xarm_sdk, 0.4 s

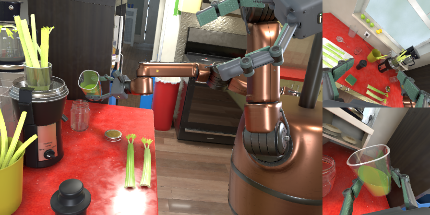R 854 294 140, 90 35 -27, 43 -58 69, 85. L 124 586 512, 67 50 -55, 73 -55 40, 138. Camera -98 959 569, 57 -72 -39, -73 -66 15
right.set_servo_cartesian([854.1, 293.7, 139.6, 111.4, -41.9, 96.6])
right.set_gripper_position(523)
left.set_servo_cartesian([124.0, 585.8, 512.1, 143.6, -47.0, 81.7])
left.set_gripper_position(850)

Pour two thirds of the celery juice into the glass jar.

right.set_servo_cartesian([850.2, 297.7, 140.1, 110.1, -40.4, 97.5])
right.set_gripper_position(488)
left.set_servo_cartesian([123.5, 585.8, 512.1, 143.6, -47.0, 81.7])
